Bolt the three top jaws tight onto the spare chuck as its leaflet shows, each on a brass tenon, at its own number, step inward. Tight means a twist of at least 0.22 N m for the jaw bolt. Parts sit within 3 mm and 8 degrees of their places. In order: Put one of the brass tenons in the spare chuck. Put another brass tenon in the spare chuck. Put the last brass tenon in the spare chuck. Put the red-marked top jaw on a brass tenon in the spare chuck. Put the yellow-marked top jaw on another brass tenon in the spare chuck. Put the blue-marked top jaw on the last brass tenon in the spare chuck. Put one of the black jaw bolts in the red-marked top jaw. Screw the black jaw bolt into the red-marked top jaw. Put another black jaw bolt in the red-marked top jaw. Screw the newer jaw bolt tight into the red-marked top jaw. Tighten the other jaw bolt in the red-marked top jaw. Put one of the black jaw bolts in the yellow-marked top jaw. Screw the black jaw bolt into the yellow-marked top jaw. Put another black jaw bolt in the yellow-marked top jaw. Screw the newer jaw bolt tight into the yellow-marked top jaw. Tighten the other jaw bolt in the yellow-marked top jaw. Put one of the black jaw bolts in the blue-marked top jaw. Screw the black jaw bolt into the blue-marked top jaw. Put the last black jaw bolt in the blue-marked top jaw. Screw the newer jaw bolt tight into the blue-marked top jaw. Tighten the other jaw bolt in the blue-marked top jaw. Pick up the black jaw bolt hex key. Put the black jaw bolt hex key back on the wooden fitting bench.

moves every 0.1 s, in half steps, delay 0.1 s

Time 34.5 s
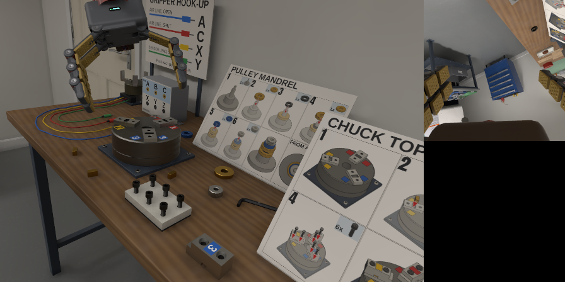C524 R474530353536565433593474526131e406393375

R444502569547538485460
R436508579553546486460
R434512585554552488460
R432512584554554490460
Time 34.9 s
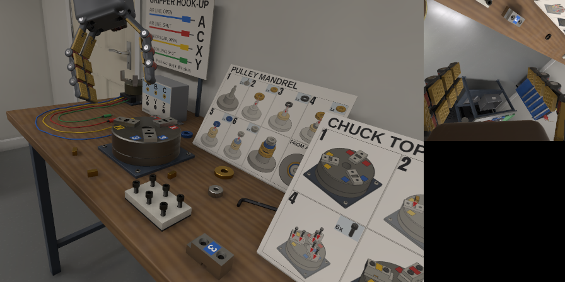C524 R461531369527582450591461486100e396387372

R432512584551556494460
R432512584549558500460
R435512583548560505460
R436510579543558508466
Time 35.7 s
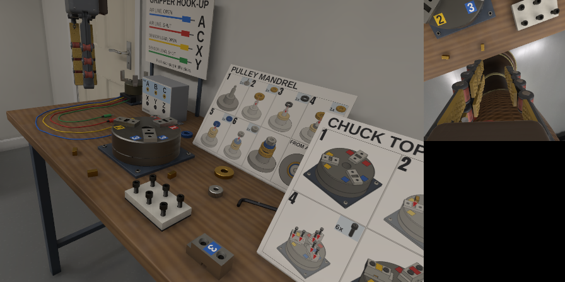C524 R436537401503600494546493412034e386382368

R490510508511512505500
R496504501
hold
hold
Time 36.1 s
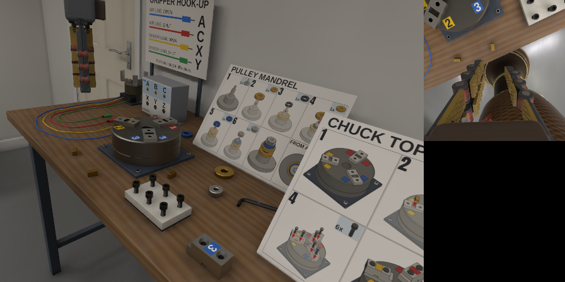C524 R434540403500600500540500408034e388383369

hold
hold
R497496497
R497494497
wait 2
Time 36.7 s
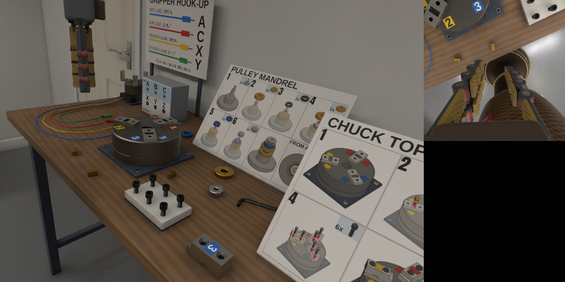C524 R434539403500600500540500408034e387383368

hold
R499498498
R499504498e503508503
R499516498e503520503
R499530498e503534505
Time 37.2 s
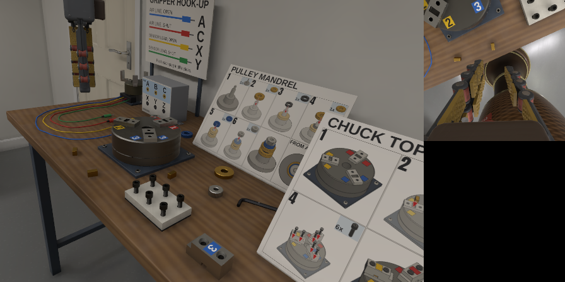C524 R434540403500600500540500408034e388384368

R499542498e507542506
R498548500e510546509
R498542500e507544506
R499536498e501540502
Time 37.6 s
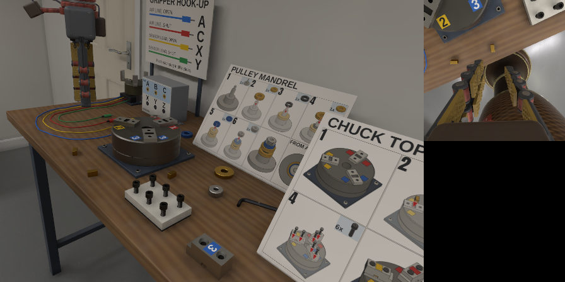C524 R434549403500600500540500408034e389392369

R497532497e500538500
R497532497e500538502
R499534498e503540503
R498534500e503540503
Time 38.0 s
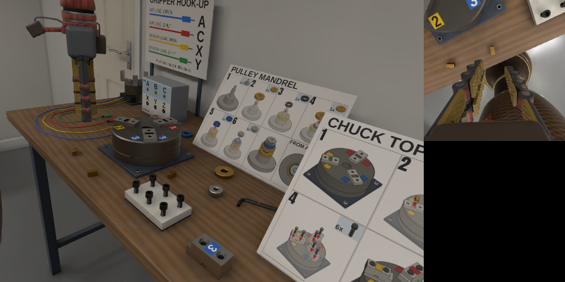C524 R434557403500600500540500408034e389400369

R498534500e501538502
R499534498e501538502
R499534498e503538503
R499532498e503538503
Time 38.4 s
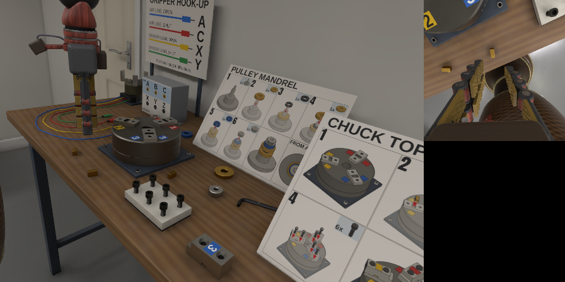C524 R434566403500600500540500408034e389410369

R498530500e501536502
R498530500e501536502
R499530498e501536502
R499528498e500534500
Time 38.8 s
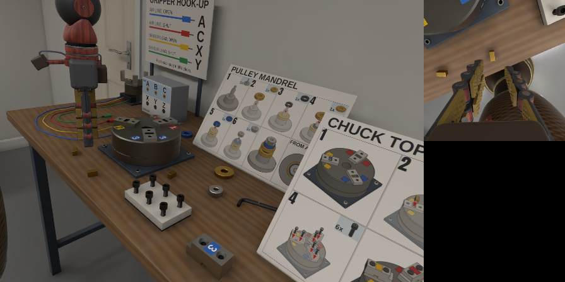C524 R434573403500600500540500408034e389416369

R499518498e493530496
Re493518496
hold
hold
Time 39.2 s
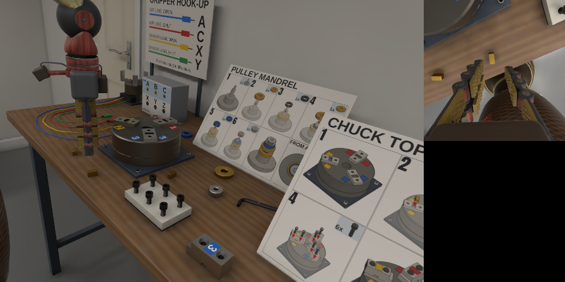C524 R434577403500600500540500408034e387421368

R500500500
hold
R498502500500500500496
R498510500500496500500
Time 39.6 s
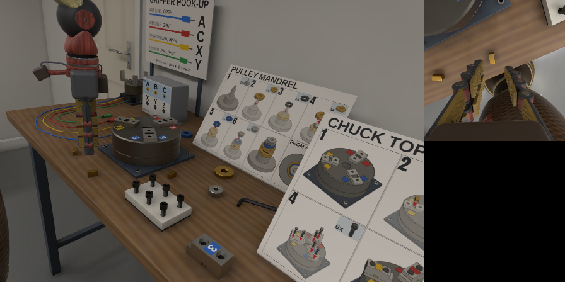C524 R434577403500600500540500408034e387421368

R500524502500492500500
R499544506498488501500
R499556506498486501500
R501552504500490500500
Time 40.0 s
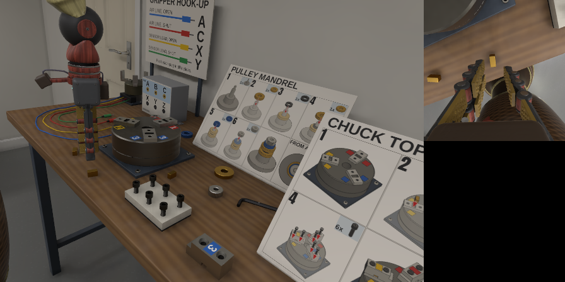C524 R434585404499600499546499411030e395426375

R498540500
R499524498
R497514497502500499470
R499508498
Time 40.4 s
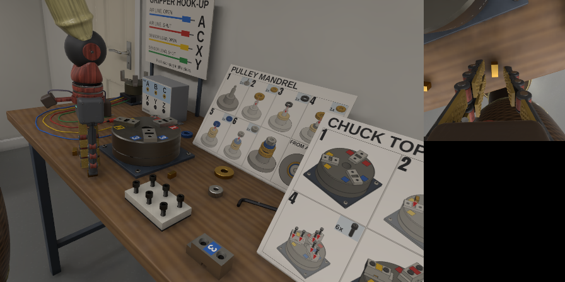C524 R434593405499600499549499413030e399430378

hold
R498500500
R498498500
hold
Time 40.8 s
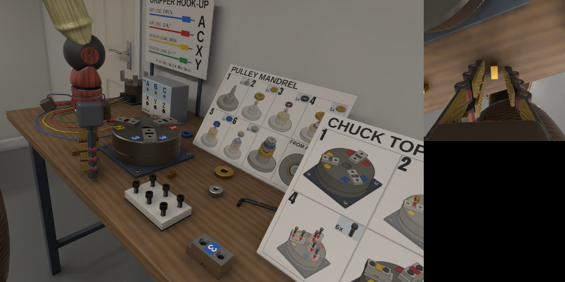C524 R434594405500600500549500413029e400430378

hold
hold
hold
R498482500
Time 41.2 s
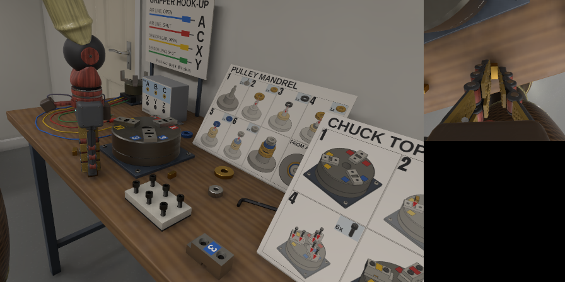C524 R434594405500600500549500413012e400431378

R498464500
R502436500
R507414504
R523400516498506500500
